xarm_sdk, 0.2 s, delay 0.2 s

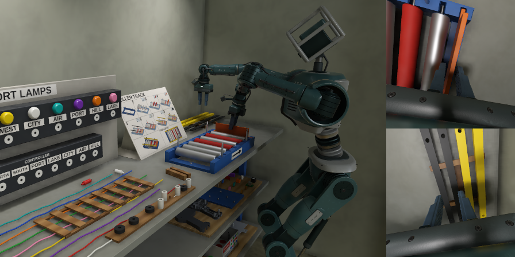R 543 -527 961, 0 0 -100, 90 -43 0, 30. L 370 -208 907, 18 -9 -98, -43 -90 0, 20. Base. Camera 449 1520 1365, 7 -96 -27, -100 -8 4
right.set_servo_cartesian([542.7, -526.7, 961.4, -179.9, 0.1, 64.5])
right.set_gripper_position(233)
left.set_servo_cartesian([369.8, -207.7, 907.1, 180.0, -11.6, -25.6])
left.set_gripper_position(158)
base.move(0.0, 0.0, 0.0)

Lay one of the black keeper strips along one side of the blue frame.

right.set_servo_cartesian([570.9, -482.3, 901.0, -180.0, 0.0, 64.5])
left.set_servo_cartesian([386.5, -164.2, 965.1, 180.9, -12.7, -19.5])
left.set_gripper_position(279)
base.move(0.1, 0.2, 0.0)
